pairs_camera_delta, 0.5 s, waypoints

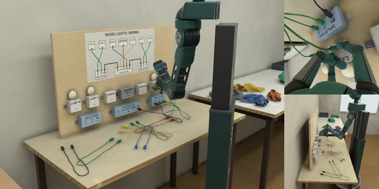R 119 -43 2171, -18 41 89, -76 -64 14, 35, tips 0 30 107, 20 12 152, -21 12 152. Base. Camera 735, -1 -96 -28

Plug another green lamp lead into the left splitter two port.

position x=+25 y=+21 z=-112 rotation rx=+0.5 ry=+1.3 rz=+9.3 grip=-1 thumb thumb_x=+0 thumb_y=+0 thumb_z=+0 index index_x=+0 index_y=+0 index_z=+0 middle middle_x=+0 middle_y=+0 middle_z=+0 | base forward=+0 left=+0 turn_left=+0.0
